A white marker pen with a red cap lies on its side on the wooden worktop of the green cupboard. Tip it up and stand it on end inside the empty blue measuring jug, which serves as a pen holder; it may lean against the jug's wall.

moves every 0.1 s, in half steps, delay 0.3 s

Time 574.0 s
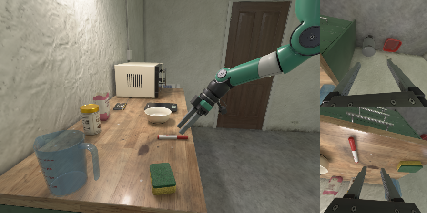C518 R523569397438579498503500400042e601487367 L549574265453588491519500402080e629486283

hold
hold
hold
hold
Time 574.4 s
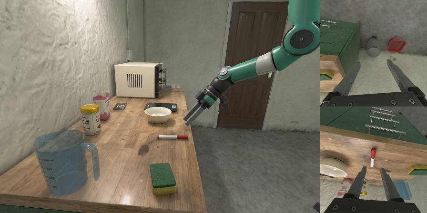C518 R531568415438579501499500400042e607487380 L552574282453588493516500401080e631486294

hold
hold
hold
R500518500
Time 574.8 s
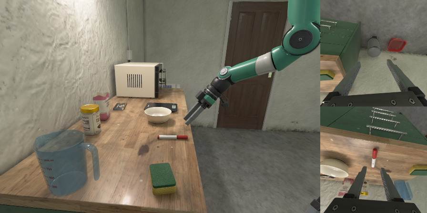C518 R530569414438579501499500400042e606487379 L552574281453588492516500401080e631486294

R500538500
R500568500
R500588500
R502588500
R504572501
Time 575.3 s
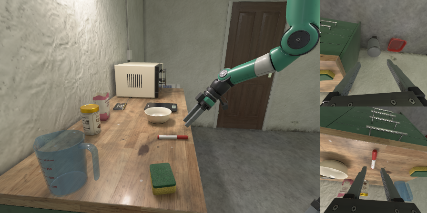C518 R530573414438579500499500400042e604487381 L552574281453588492516500401080e631486294

R504550501
R504534501
hold
R502510500
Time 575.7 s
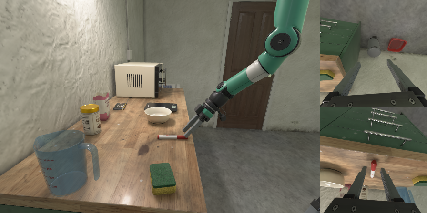C518 R530585414438578501499500400042e597488389 L552574281453588492516500401080e631486294

hold
R500502500500500500460
R500500500500500500460
R500500500500500500460
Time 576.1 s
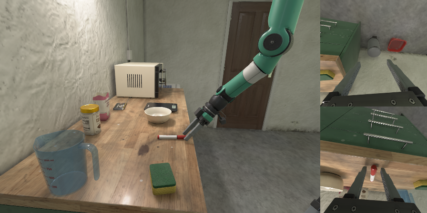C518 R531587414438579501499500400042e594488391 L552574281453588492516500401080e631486294

hold
hold
hold
R500498500
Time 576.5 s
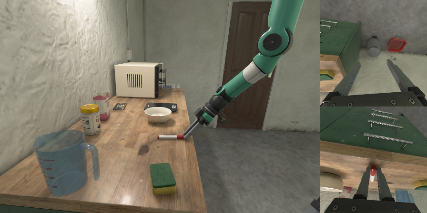C518 R531587414438579501499500400018e594488391 L552574281453588492516500401080e631486294

R498484500
R498466500
R498430498
R500402500
R502400500
R502418500
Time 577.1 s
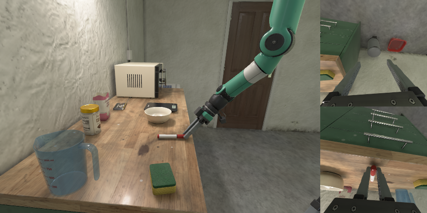C518 R530585414439579501499500400018e598488387 L552574281453588492516500401080e631486294

R502450500
R500474500
hold
hold
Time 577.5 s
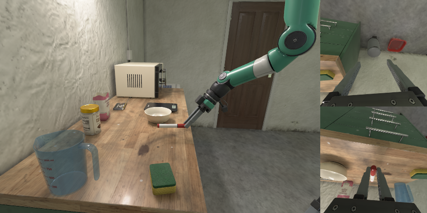C518 R531571414439579501499500400018e606487380 L552574281453588492516500401080e631486294

hold
hold
R498500502509490498500
R493498503517478496500
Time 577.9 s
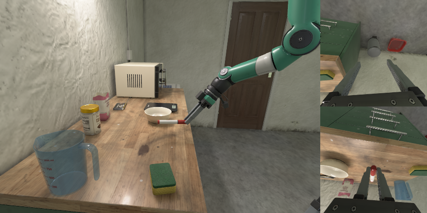C518 R531569414438579501499500400018e606487379 L552574281453588492516500401080e631486294

R488496506530464493500
R486494507539456490500
R484492509545450490500
R481490510547448490500
R477486511549446491500
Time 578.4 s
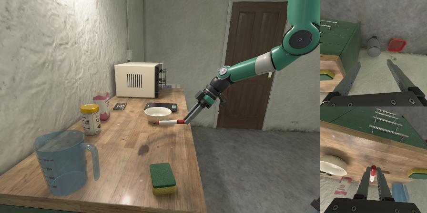C518 R530569414440580501508507401018e606487380 L552574281453588492516500401080e631486294

R475484511549446491500
R471482510551446491500
R469480511551446491500
R467476511551446491500
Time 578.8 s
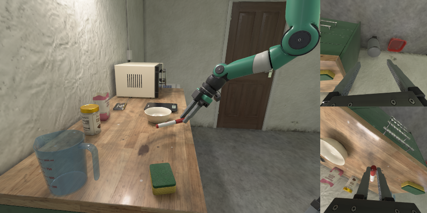C518 R527567416444583506538532413018e606487382 L552574281453588492516500401080e631486294

R465472510551446493500
R463468508551448493500
R461466508553448493500
R457464507553450493500
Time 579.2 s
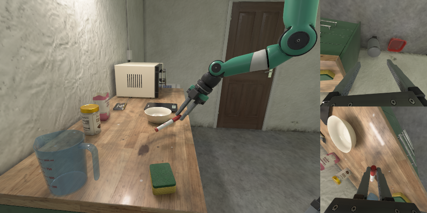C518 R522564418446583512562550440018e605488385 L552574281453588492516500401080e631486294

R456460504554450496500
R454456502554450496500
R453452500554450496500
R449448499556450496500
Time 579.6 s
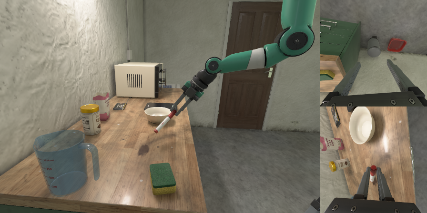C518 R516559419444581520576559475018e604488386 L552574281453588492516500401080e631486294

R448446494556452496500
R446442492558452499500
R446438486558454499500
R446434484558454499500
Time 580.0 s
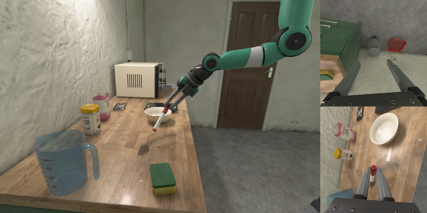C518 R509551419440575528580559514018e602488388 L552574281453588492516500401080e631486294

R445428479559456501500
R444426475559456501500
R445422469561458503500
R446418465561460503500
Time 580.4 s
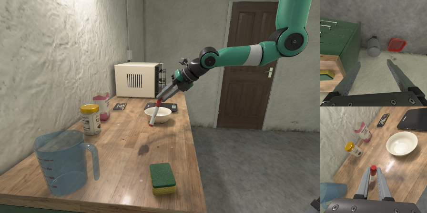C518 R500542417433566534572548550018e601488389 L552574281453588492516500401080e631486294

R449416462563462504500
R454418461558466505500
R459426462552470506500
R470442469540476505500
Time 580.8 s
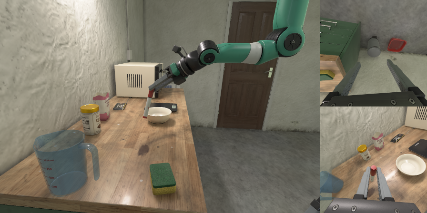C518 R493532413426556537560531574018e599488389 L552574281453588492516500401080e631486294

R479458477528484504500
R489476485516490502500
hold
hold
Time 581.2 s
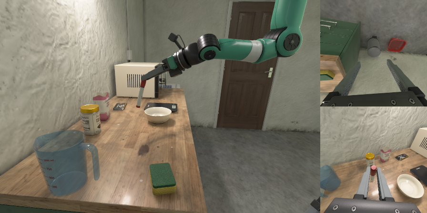C518 R486519407417542538544506590018e598488389 L552574281453588492516500401080e631486294

hold
R500500500
hold
B501500501
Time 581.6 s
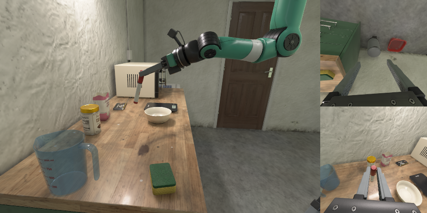C518 R485517406416540537541502591018e597488389 L552574281453588492516500401080e631486294

B507502510
B517505525
B529508543
B538510557
B544512566
B546513569
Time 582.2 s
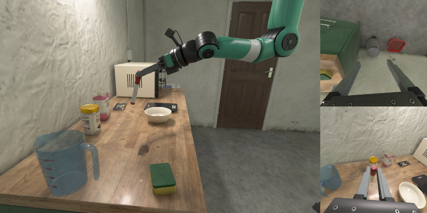C518 R478517399415540533537502593018e588488386 L551574277453588490520500402080e628486293

B543513565
B536510555
B526507539
B514504521
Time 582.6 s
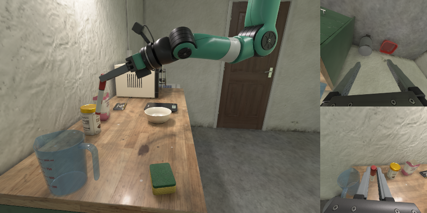C518 R456517370410540519522502598018e569488377 L547574262455588483536500407080e622486291

hold
hold
hold
hold
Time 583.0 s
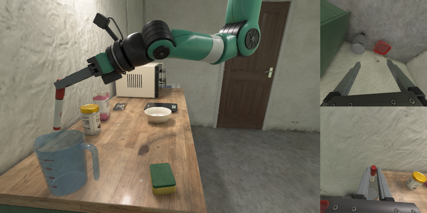C518 R442517346409540508510502600018e553488367 L546574250458588477547500412080e617486288

hold
R492518500499500494500
R482540500499500485500
R467570501498500473500
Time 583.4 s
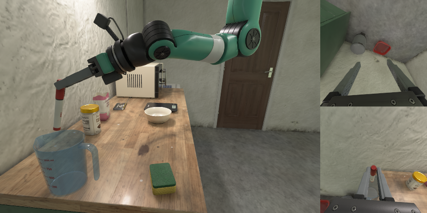C518 R442517347409540508510502600018e554488367 L546574250458588478547500412080e617486288

R456592502498502465500
R452612502497502458500
R452622503496500456500
R456626502496500456500
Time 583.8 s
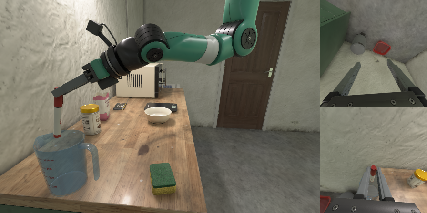C518 R438525347413549508510502599018e548488365 L546574250458588478547500412080e617486288

R462624504495500460500
R470608504497500469500
R481590504497500477500
R489564502499500485500
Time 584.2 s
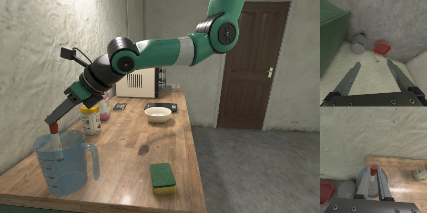C518 R431544347426567507511501599018e532485360 L546574250458588478547500412080e617486288

R496544501
R500528500
R500518500
hold
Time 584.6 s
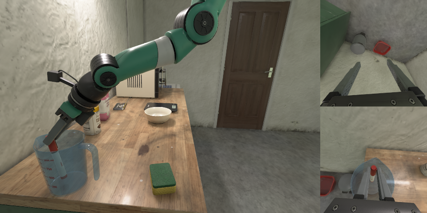C518 R428556348434574506511501599018e521481358 L546574250458588478547500412080e617486288

hold
R500502500
hold
hold
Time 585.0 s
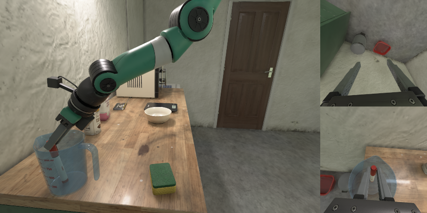C518 R428558348434575507511501599018e519480357 L546574250458588478547500412080e617486288

hold
R500500500500500500513
hold
hold
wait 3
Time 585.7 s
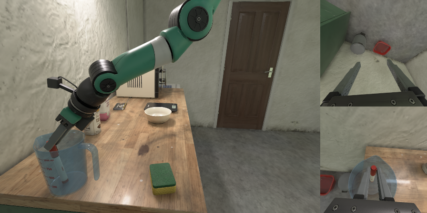C518 R428559348434575507511501599018e519480357 L546574250458588478547500412080e617486288

R500492500
R502478500
R509450498501500506500
R519414498500500516500
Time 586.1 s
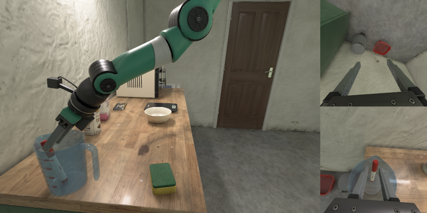C518 R428559348434575507511501599031e519480357 L546574250458588478547500412080e617486288

R531384497502500527500
R540366497504500538500
R548360497504500544500
R552360497503500548500
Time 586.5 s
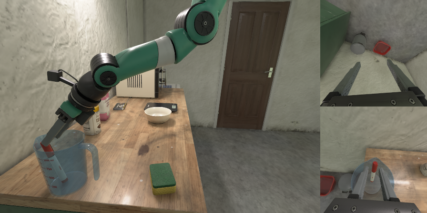C518 R430550348431572507511501599031e529484360 L546574250458588478547500412080e617486288

R551370499504500546540
R547388500503498542540
R535418500503498531540
R520450501501498521536
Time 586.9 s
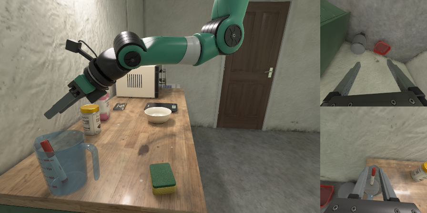C518 R437530347417555508511502599031e546488364 L546574250458588478547500412080e617486288

hold
hold
hold
hold
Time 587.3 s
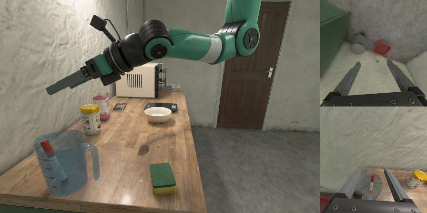C518 R442517347409541508509502600079e554488367 L546574250458588478547500412080e617486288

hold
hold
hold
hold
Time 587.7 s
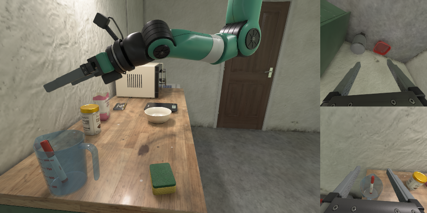C518 R442517347409540508509502600080e554488367 L546574250458588478547500412080e617486288

hold
hold
hold
hold
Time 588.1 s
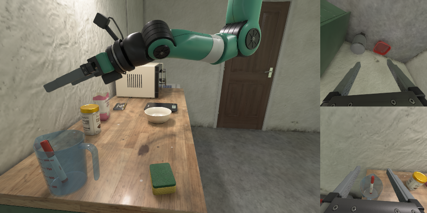C518 R442517347409540508509502600080e554488367 L546574250458588478547500412080e617486288

hold
hold
hold
hold
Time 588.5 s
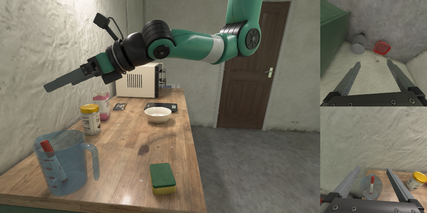C518 R442517347409540508509502600080e554488367 L546574250458588478547500412080e617486288

done
